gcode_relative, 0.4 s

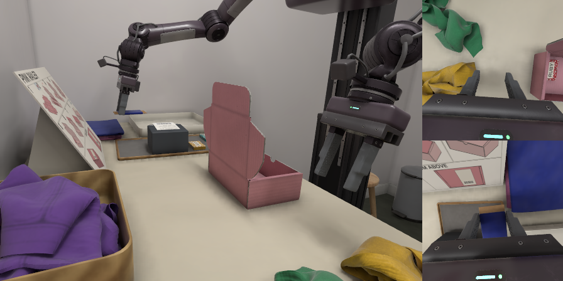R 521 -465 125, 23 -4 -97, -15 -99 0, 52. L 378 277 127, 34 -6 -94, -18 -98 0, 50. Base. Camera 768 503 290, -53 -81 -27, -84 54 4

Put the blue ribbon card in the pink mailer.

T1 G91 G1 X0.0 Y0.2 Z2.6 A0.0 B0.0 C0.0 S48.1
T2 G91 G1 X-0.4 Y0.0 Z0.2
